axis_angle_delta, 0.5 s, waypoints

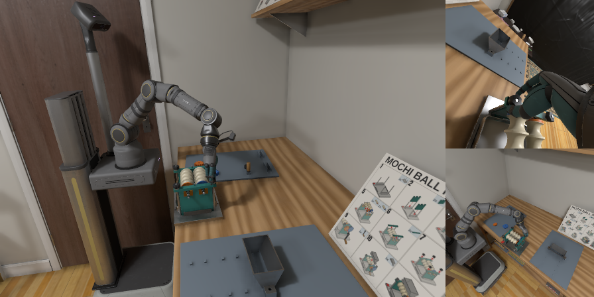R 425 -396 962, 1 0 -100, -29 -96 0, 15, tips 14 20 104, 13 57 106, 6 38 52. Base. Camera 379 -1203 1391, 10 93 -37, 99 -13 -5

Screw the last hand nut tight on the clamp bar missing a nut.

position: -0.9 1.7 0.1; rotation: 0.61 0.79 -0.06 0.5; gripper: 1.6; thumb: 0.0 0.0 0.0; index: 0.0 0.1 0.0; middle: 0.0 0.0 0.1
base: 0.0 0.0 0.0
